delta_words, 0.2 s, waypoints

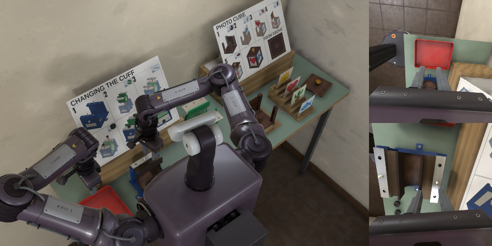R -110 1411 1007, 1 100 0, -78 0 63, 36. L -297 1289 773, 0 100 0, -63 0 77, 26. Base. Camera 1572, 2 77 64, 100 -2 0

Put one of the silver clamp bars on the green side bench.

R left 22 up 1 near 1 cw 10 L up 1 B500500500
